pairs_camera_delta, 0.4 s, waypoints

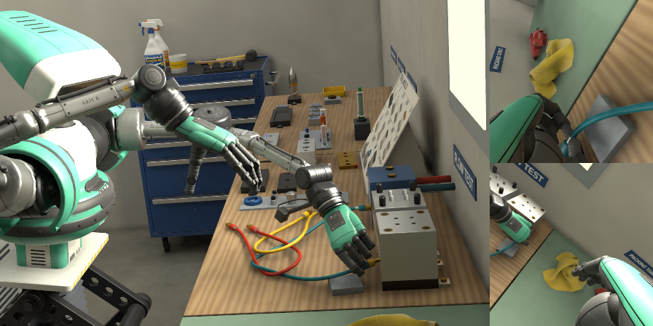R -40 41 1271, 11 95 28, 99 -7 -14, 96, tips 15 -12 123, 21 106 124, 4 106 125, -13 107 122, -28 104 102. L 241 221 1475, 59 78 20, 7 -30 95, 0, tips 23 -38 104, 19 -56 107, 7 -45 62, -10 -43 56, -22 -42 51. Base. Camera 1537, -10 -95 -28

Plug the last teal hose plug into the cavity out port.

R: position x=+5 y=+0 z=+2 rotation rx=-0.1 ry=-0.1 rz=+0.3 | L: position x=+5 y=+4 z=+2 rotation rx=-0.2 ry=-0.1 rz=+0.3 thumb thumb_x=-3 thumb_y=-18 thumb_z=-9 index index_x=+4 index_y=+18 index_z=-11 middle middle_x=+0 middle_y=-1 middle_z=+0 ring ring_x=+0 ring_y=+0 ring_z=+1 little little_x=+1 little_y=+0 little_z=+0 | base forward=+0 left=+0 turn_left=+0.1
